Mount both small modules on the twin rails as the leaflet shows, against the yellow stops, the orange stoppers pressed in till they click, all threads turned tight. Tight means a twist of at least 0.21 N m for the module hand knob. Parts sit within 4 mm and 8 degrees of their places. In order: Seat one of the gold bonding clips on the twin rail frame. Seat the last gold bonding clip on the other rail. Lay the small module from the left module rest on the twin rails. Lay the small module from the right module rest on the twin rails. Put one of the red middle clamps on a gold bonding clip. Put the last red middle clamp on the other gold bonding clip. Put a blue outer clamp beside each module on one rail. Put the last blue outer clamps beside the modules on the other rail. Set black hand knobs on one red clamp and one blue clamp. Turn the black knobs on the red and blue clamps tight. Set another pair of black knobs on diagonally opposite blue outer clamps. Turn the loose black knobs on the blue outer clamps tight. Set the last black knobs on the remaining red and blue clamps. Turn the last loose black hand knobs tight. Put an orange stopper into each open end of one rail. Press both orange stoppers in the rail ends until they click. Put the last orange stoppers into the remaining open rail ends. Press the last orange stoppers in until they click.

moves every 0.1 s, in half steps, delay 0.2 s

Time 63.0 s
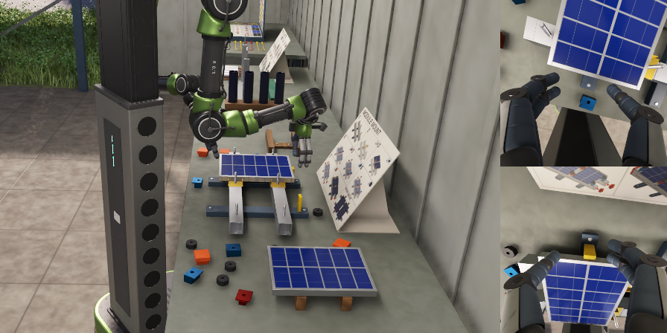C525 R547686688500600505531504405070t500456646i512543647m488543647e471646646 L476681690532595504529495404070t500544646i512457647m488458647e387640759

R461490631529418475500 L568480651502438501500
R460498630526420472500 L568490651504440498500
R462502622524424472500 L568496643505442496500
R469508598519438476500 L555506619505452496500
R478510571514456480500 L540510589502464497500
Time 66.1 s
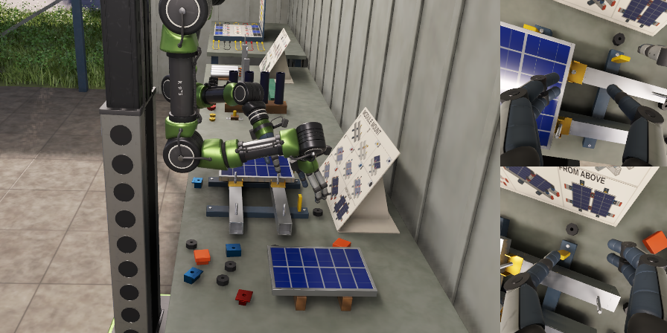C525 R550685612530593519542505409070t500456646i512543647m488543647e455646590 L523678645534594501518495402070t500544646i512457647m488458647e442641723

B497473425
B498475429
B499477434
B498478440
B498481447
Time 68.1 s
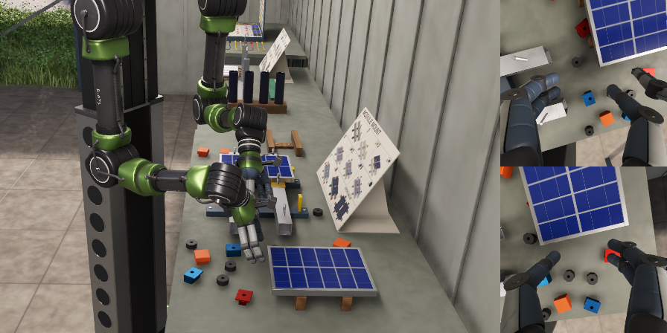C525 R509685536536593501490505401070t500456646i512543647m488543647e417646565 L517676571525596487470494405070t500544646i512457647m488458647e473646667

L655498425507488516500
L652500425507488516500
L652502425507488516500
L652506425507488516500
L649510426507488516500
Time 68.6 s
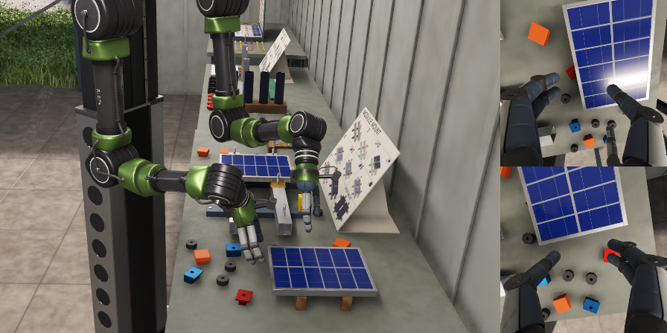C525 R509685535536593501490505401070t500456646i512543647m488543647e416646565 L549677555513599493479496402070t500544646i512457647m488458647e495643638

L643518429506490513500
L631526434504490512500
L599534452504492509500
L565540469
L530532485
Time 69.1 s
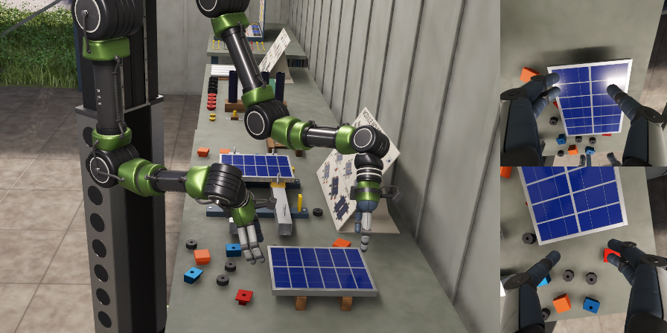C525 R509685535536593501490505401070t500456646i512543647m488543647e416646565 L577680541502600498486499401070t500544646i512457647m488458647e516630620

L510518495
hold
hold
hold
hold
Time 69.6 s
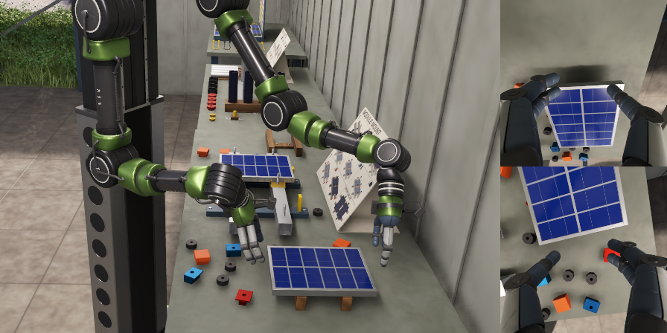C525 R509685535536593501490505401070t500456646i512543647m488543647e416646565 L586685537500600499488499401070t500544646i512457647m488458647e525622613

hold
R502520504 L499522506500498500500
R506542506 L498544511
R509560508 L497560512
R510564506 L496562511
R513556505 L491554507
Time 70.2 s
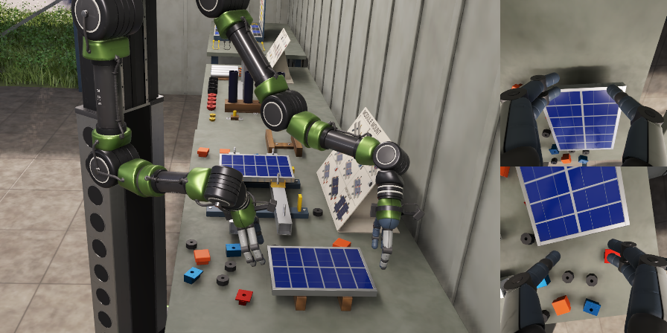C525 R509688536536593501490505401070t500456646i512543647m488543647e416646565 L586689537500600499489499401070t500544646i512457647m488458647e525622614

R512546503 L488544504
R511530502 L487530502
R506518501 L490518501
hold
hold
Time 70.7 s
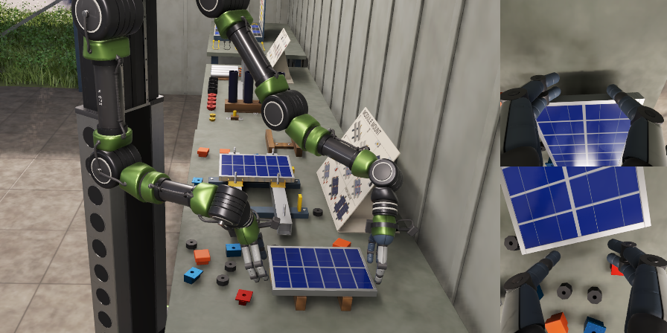C525 R512699536536593502490505401070t500456646i512543647m488543647e417646565 L585700538500600499489500401070t500544646i512457647m488458647e525622613

hold
hold
hold
L496496502
hold
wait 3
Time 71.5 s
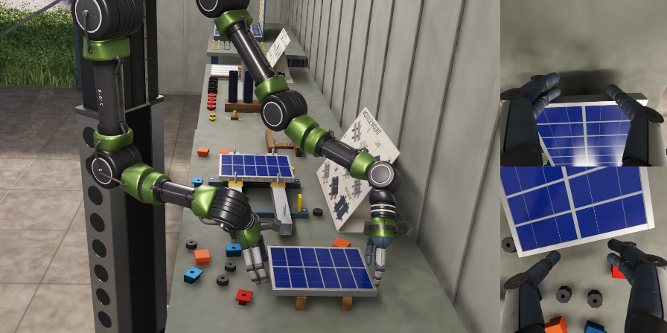C525 R513700536536593501490505401070t500456646i512543647m488543647e418646564 L584701538500600499489499401070t500544646i512457647m488458647e525622613

R501500503 L496498500
R508500502 L490498501
R512500503 L486498501
R515498502 L483498501
R514498499498500499500 L482498503502500501500
R514498499 L482500503
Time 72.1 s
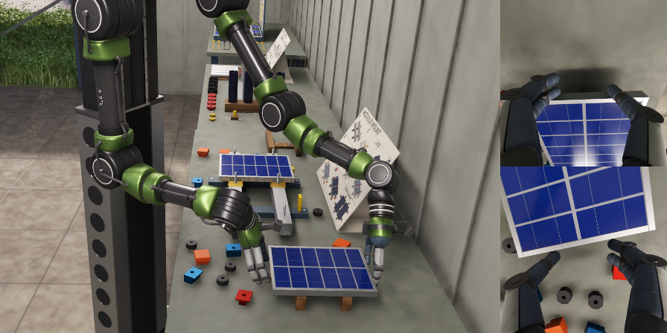C525 R513701537535594502490506401070t500455646i512543647m488543647e418646564 L583700538501600499490499401070t500544646i512457647m488458647e524623614

Rt500501500
hold
L480504502
Ri500499500 Lm500500499
hold
Ri500498500
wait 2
R512478503 L479486508
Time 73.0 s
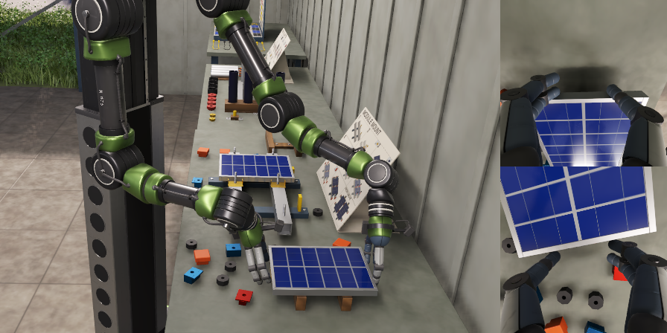C525 R514701537534594502491505401070t500456645i512544647m488543647e419646563 L583700538501600499490500400070t500544646i512457647m488457646e523624614

R508458510 L476466516
R501438529i500497500 L469448535
R492430551 L459440557t500501500m500501501
R482432578 L449444581
R473440596 L440450600
R468450611 L437462614
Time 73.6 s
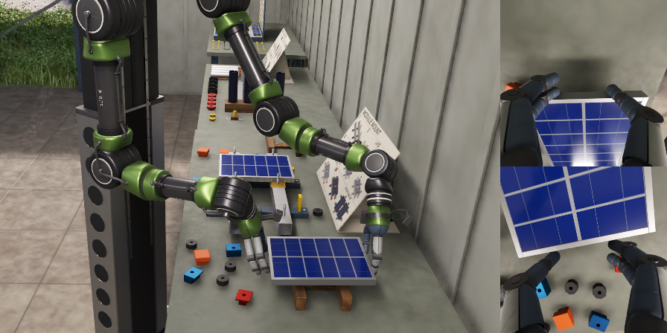C525 R511693542534594502491505401070t500456645i512544647m488543647e414646566 L581691544502600499490500400070t500544646i512457647m488457647e516631622

R464458618t500501500 L431470622
R463466625 L430478628
R462472626 L427482629m500500499
R461476628 L427486629
R462480626i500497500 L428490627
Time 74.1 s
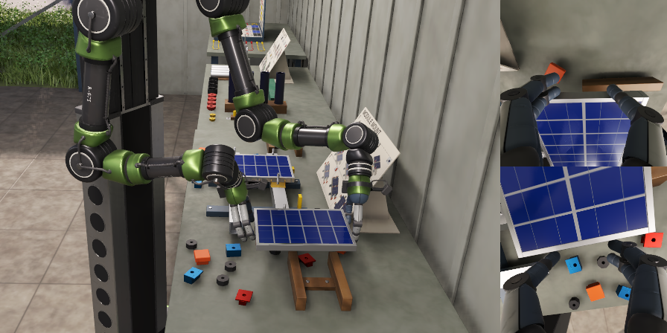C525 R501685566533594501491504400070t500456645i512544647m488543647e396644569 L571684567502600499490499400070t500544646i512457647m488457647e502642639

R465482621 L430494624
R465486617501502494500i500496500 L434498619m500501500
R468488611t500502501 L436500615502504504500
R469492610 L437502614
R471492611 L438504612
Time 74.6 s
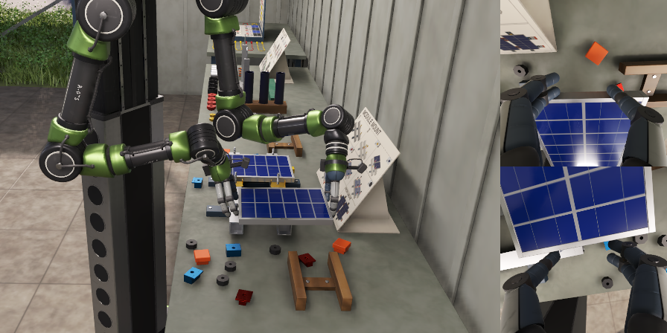C525 R490683592533594501491504400070t500456645i512543647m488543647e386640556 L560681593502600499490499400070t500544646i512457647m488457647e486646653

R470494613t500502500 L438506612
R470496613 L436508611
R470498608 L437510609
R477502593t500503500 L443512592
R486502571 L452512569
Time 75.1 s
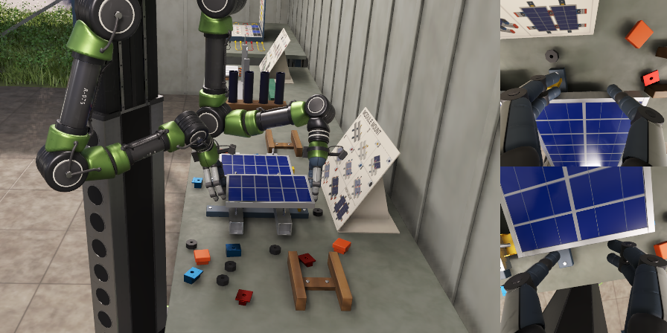C525 R481683614533594500491504400071t500455646i512543647m488543647e394641544 L550682616502600499490499401070t500545646i512457647m488457647e469646659

R498500543i500496499 L464510541
L473506521t500500499m500500499
R512494507
hold
hold
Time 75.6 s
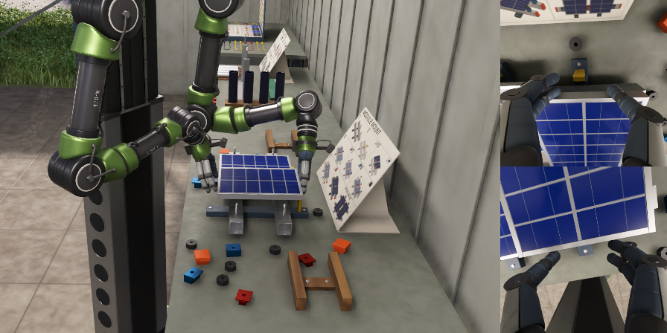C525 R476684626533594501491504401070t500456646i512544646m488543647e400642543 L546683627502600499490499401070t500544645i512457647m488457647e463645659

Rt500503499
Ri500495500 Lt500500501
Lm500500501
hold
Ri500494500
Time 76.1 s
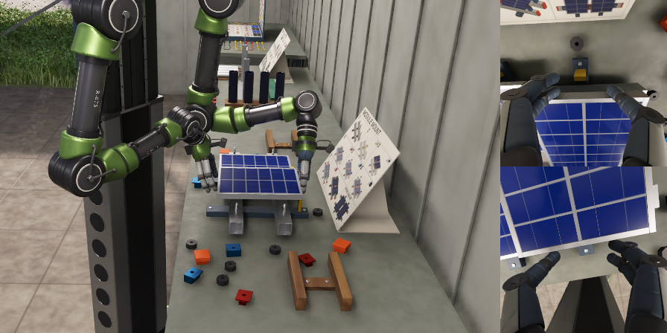C525 R476684626533594501491504401070t500456645i512544646m488543647e400642543 L545683627501600499490500401070t500544645i512457647m488457646e463645659

Rt500503501
hold
L481504505
R512494503500502496500i500494501 L481508508501502505500
L480510509
R512496503501502498500 L480510509501500505500m500500499
R514502504i500494500 L481514508
R515514502500502496500 L481524505
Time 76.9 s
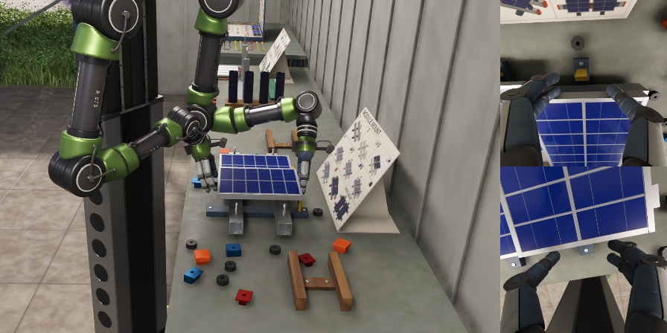C525 R476684626533594501491504400070t500455646i512543647m488543647e400642543 L545684628501600500490500400070t500544646i512457647m488457647e463645659

R513526501 L482534503
R513534501 L482542503
R513534501i500494499 L482544503t500501500m500501500
R514532499 L480540502
R514524499t500504500 L483532501
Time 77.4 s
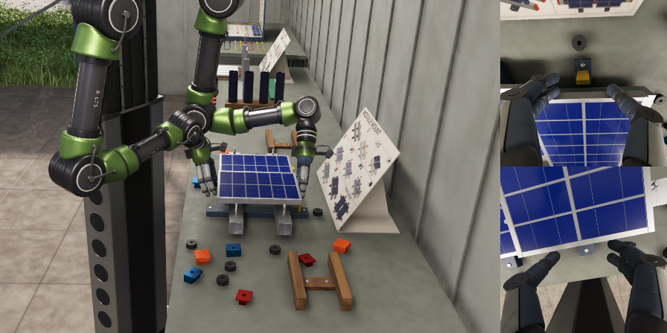C525 R476689626532595501492504400070t500455646i512543647m488543647e400642543 L545689628500600500491500400070t500544646i512457647m488457646e462645659

R516516500 L483524501
R516508500 L489516503
R515504502 L496512502
L499508502
R511498502 L497504501
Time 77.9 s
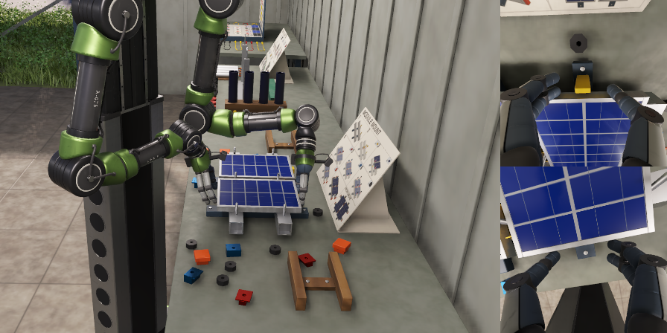C525 R476695626532595501492504400070t500455646i512543647m488543647e400642543 L546695628500600500491500400070t500545646i512457647m488457647e462645659

L495504501501502503500
hold
Ri500496500 Lt500499500m500499500
hold
R507496500
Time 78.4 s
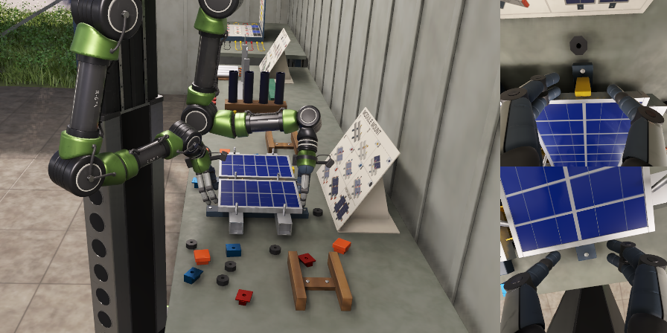C525 R477695626533594501492504400068t500456646i512541646m488543647e400642543 L546696628499600499491499400070t500544645i512457647m488457646e463645659

Ri500497500
hold
Ri500498500
hold
Ri500499500
hold
R504498500t500502499 L496504502
R500498500i500499500 L501504503
R496498500i500500501 L505502503
R491496499t500501500i500501500 L511500502
R484494500t500499500 L515494502t500499500
R479490499t500498501 L516490500
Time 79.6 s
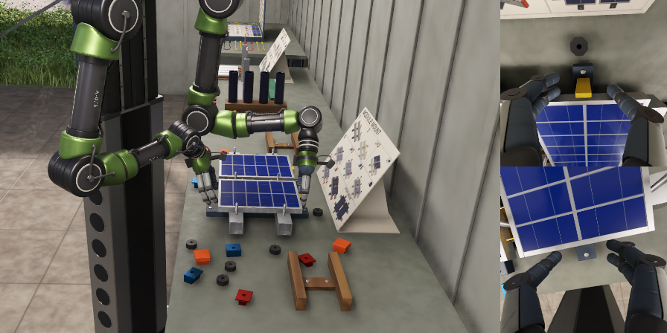C525 R476695626534594501491505401066t500459645i512541647m488543647e400642542 L547696629498600500490500400070t500544646i512457647m488457646e465645658

Ri500501500 L512492500t500501500
R491494499 Lt500501500
Rt500499500
hold
hold
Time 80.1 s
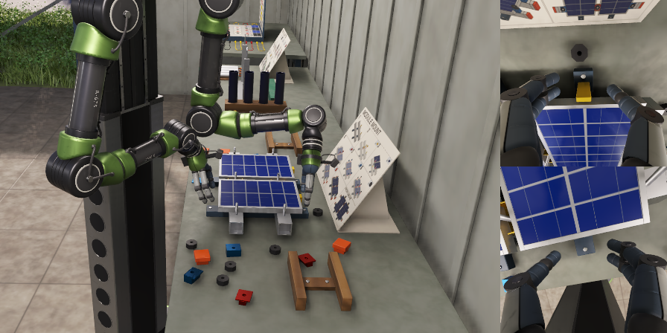C525 R474694626534594501491505401070t500456645i512542647m488543647e400641540 L550695629498600500490500400070t500544646i512457647m488457646e467646658

hold
hold
hold
L498500499
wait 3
R496480495500496500500t500496500i500505500m500504500 L500488500t500504500i500496500m500496500
R497464486498488499500 L501476498
R502456457493468496500i500504500 L503462490500498500500
R511464427489446491500 L502458478500494500500
R518476399485428482500 L499462455500490500500
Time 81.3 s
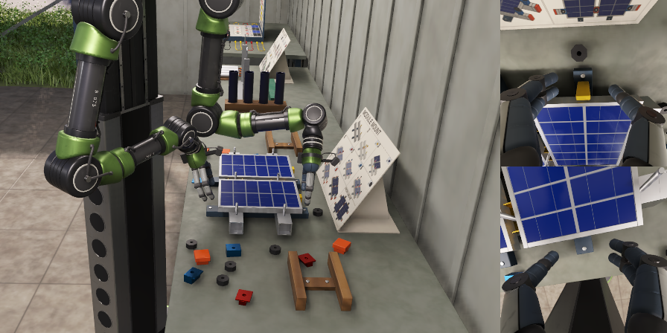C525 R474689624535594502497503400077t500453645i512547647m488546647e397641540 L550692628499600500490500400077t500548646i512454647m488454647e468646658

R523486388480416474500 L495470434500484500500
R527494377471406466500 L492482416500480500500
R532498368459398464500 L489490405500478500500
R535504360444396464500 L488496400499478497500
R535508356431396468500 L488500400499476497500
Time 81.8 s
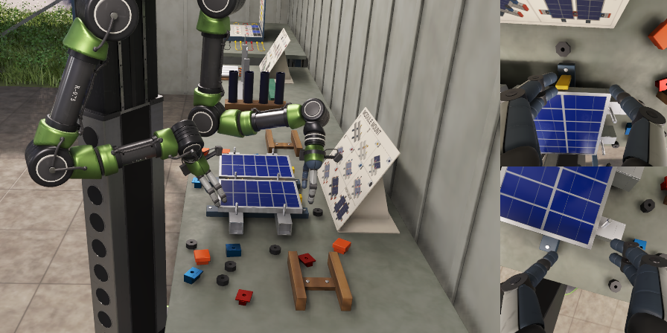C525 R480686600548587512553482417077t500452645i512547647m488546647e381638551 L549687614498600501502501400078t500548646i512453647m488453646e470646659

R535512356421400476500 L486504398498476499500
R536512354413402485500 L486506398498476499500
R538514355409404497500 L486508398498476499500
R541514354407406507500 L486510398498476499500
R541514354410404518500 L486512398498476499500
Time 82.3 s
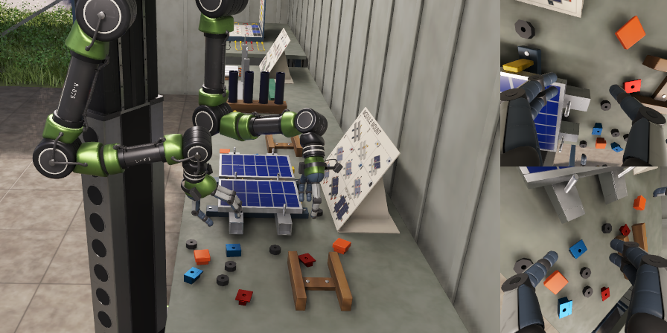C525 R487688573556583507582446484077t500452645i512547647m488546647e383640562 L547687595499600501517501402078t500548646i512453647m488453646e474646660

R541514354415402529500 L486514398498478499500
R542516355427398540500 L487518401498478499500
R543518358440398553500 L487524406498478499500
R542520364460398562500 L488530418498480499500
R540524375479404567500 L490534436498484499500
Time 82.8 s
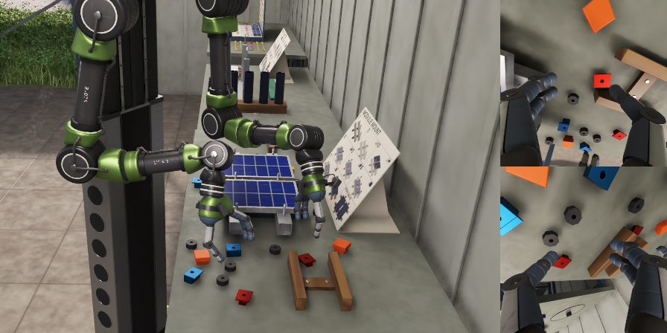C525 R496692539538592494564478574077t500452645i512547647m488546647e401645566 L545691571499600501535501406078t500548646i512453647m488453646e482646652

R533528403495426560500 L494534459
R523528434503450549500 L496530479
R513520466504474528500 L497520493498498499500
R505510487502488513500
L496502502
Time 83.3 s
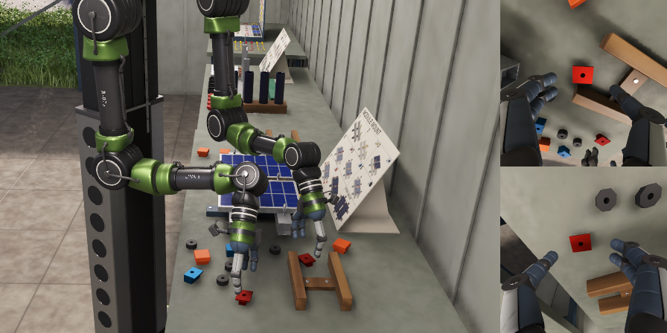C525 R501698521503600500525500597077t500452645i512547647m488546647e419646564 L544698562500600500542500409078t500548646i512453647m488453646e485646648

hold
hold
hold
R500498500
hold
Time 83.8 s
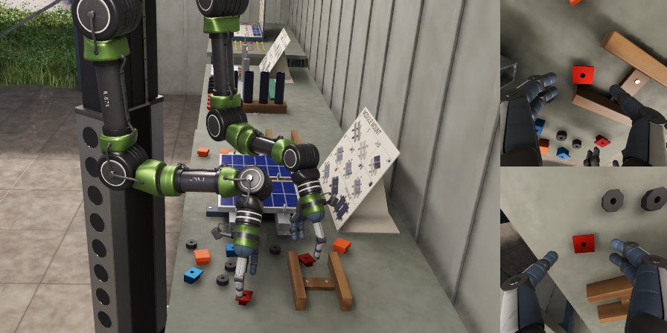C525 R501699520500600500522500598077t500452645i512547647m488546647e423646563 L543698562500600500542500409078t500548646i512453647m488453646e485646648

hold
hold
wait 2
L501516503500498500500t500492500i500508500m500509500
L501532505500496500500t500488500i500512500m500512500
L501548505t500488500i500512500m500512500
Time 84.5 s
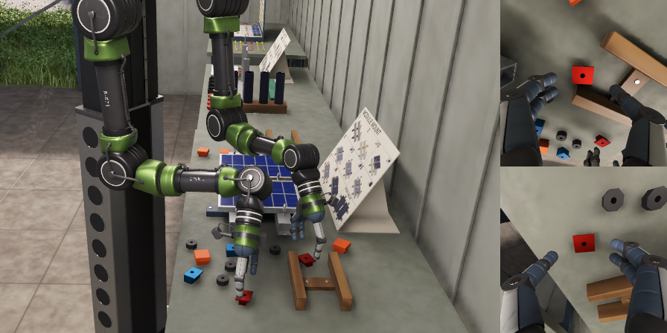C525 R501699520500600500522500598077t500452645i512547647m488546647e423646563 L544699562500600500543500410076t500547646i512454647m488454647e485646648

L500552504500496500500t500488500i500512500m500512500
L500542504t500488500i500512500m500512500
L499528502t500488500i500512500m500512500
Lt500498500i500501500m500501500
Lt500493498i500505499m500505499
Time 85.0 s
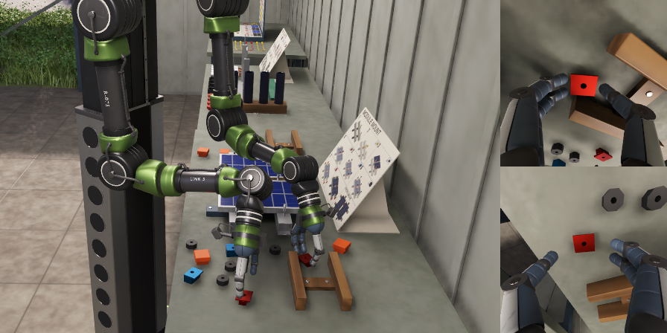C525 R502699520500600500522500598077t500452645i512547647m488546647e423646563 L544708563500600500545500411042t500530646i512471647m488471647e485646648

Lt500488496i500509497m500509497
L499500502t500483494i500513496m500513496
Lt500485495
Li500513497m500513497
hold
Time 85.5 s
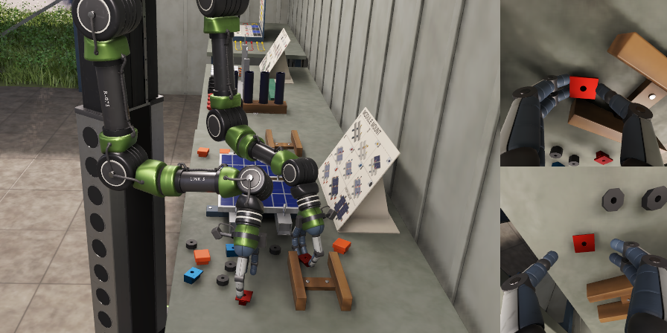C525 R502699520500600500522500598077t500452645i512547647m488546647e423646563 L544709563500600500545500411035t500526644i512474646m488474646e485646648

hold
L497472501500510500500
L497442501500528500500
L500404500500562500500
L499382502500596500500
L500376500500622500500
L500386500500630500500
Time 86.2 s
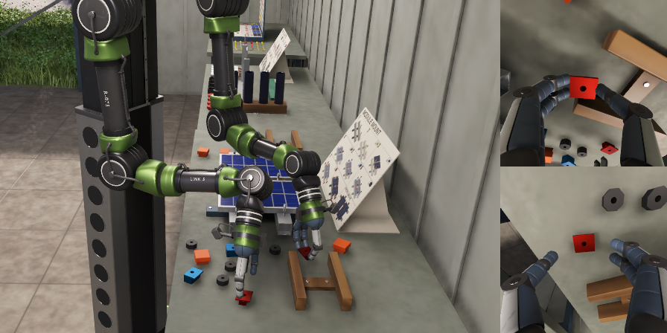C525 R502699520500600500522500598077t500452645i512547647m488546647e423646563 L544701563500600500532500405035t500525644i512474646m488474646e485646648

L501412498500616500500
L498436499499590502500
L497464501499556502500
hold
hold
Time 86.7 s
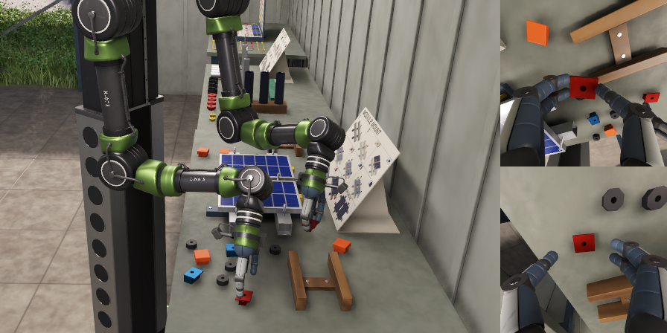C525 R502699520500600500522500598077t500452645i512547647m488546647e423646563 L544680563501600500452500412035t500525644i512474646m488474646e494643640

L499498502
L499498502502500501500
hold
hold
hold
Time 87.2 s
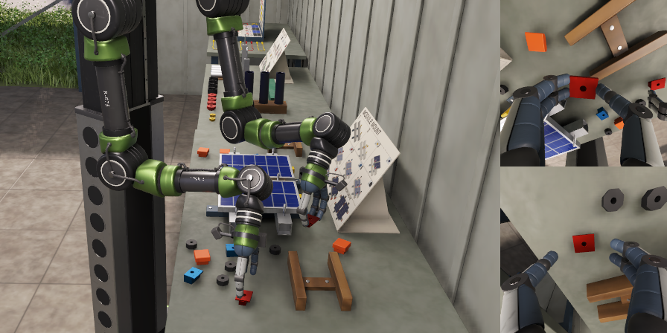C525 R501699520500600500522500598077t500452645i512547647m488546647e423646563 L544678563500600500442500419035t500525644i512474646m488474646e496643638

R499514502t500508500i500492500m500492500
R499532502500498500500t500512500i500488500m500488500
R501548503t500512500i500488500m500488500
R501552503t500512500i500488500m500488500
R500542500t500512500i500488500m500488500
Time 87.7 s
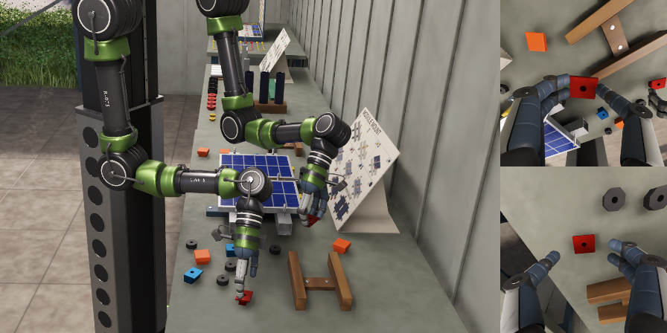C525 R502702520500600500521500598062t500460646i512539647m488539647e423646563 L544678563500600500442500418035t500525644i512474646m488474646e496643638

R500528500t500512500i500488500m500488500
Rt500502500i500498500m500498500
R499504502t500507498i500494499m500495499
Rt500512496i500490497m500491497
Rt500517494i500487496m500487496
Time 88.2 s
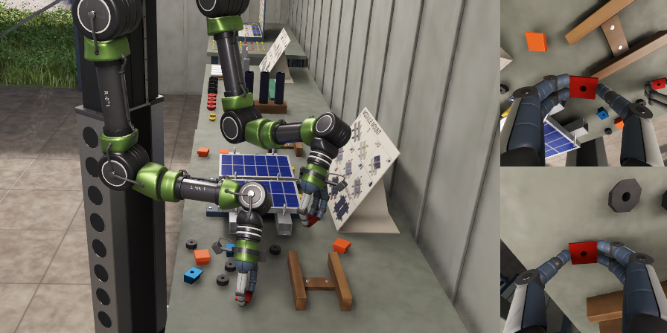C525 R502709520500600500521500598038t500472646i512528647m488527647e423646562 L544678563500600500442500418035t500525644i512474646m488474646e496643638

Rt500515495
Rt500515496i500487497m500487497
Rt500515496
hold
R497490501
R497472501
R499442502
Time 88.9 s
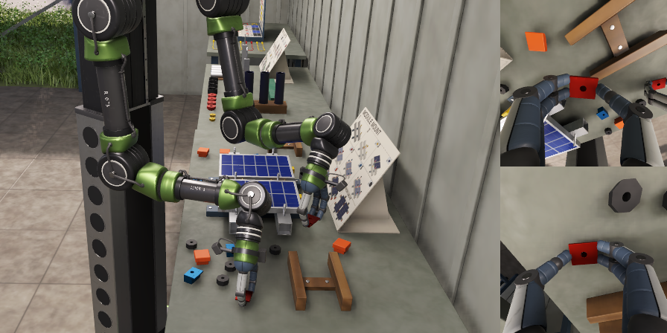C525 R502709520500600500521500598035t500474645i512526647m488526646e423646562 L544678563500600500442500418035t500525644i512474646m488474646e496643638

R499410502
R499388502
R499378502
R499388502
R499408502
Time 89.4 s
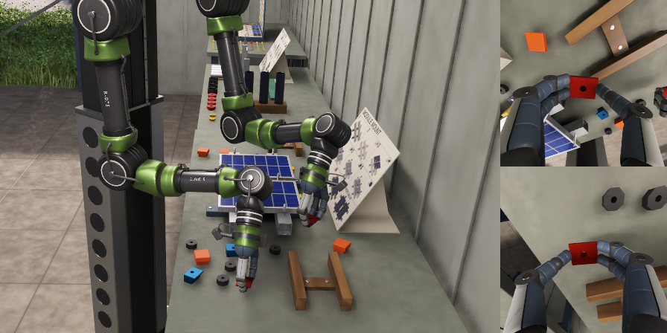C525 R502696520500600500521500598035t500474645i512526647m488526646e423646563 L544678563500600500442500418035t500525644i512474646m488474646e496643638

R499438502
hold
hold
R497496501
hold
